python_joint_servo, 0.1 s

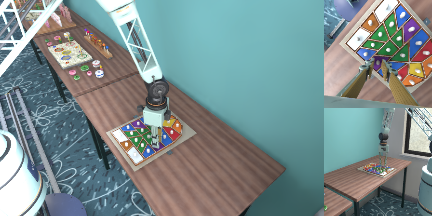R joints 20 45 117 0 19 -146, 669 -235 43, -1 0 -100, 81 59 0, 29. Torso joints 154. Base. Camera 278 -800 863, 45 60 -66, 80 -60 0
arm.servo_j([0.352, 0.781, 2.033, -0.001, 0.333, -2.548])
arm.gripper.move(0.029)
torso.move(0.154)
base.move(0.000, 0.000, 0.000)

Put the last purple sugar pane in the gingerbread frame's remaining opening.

arm.servo_j([0.352, 0.768, 2.035, -0.001, 0.343, -2.548])
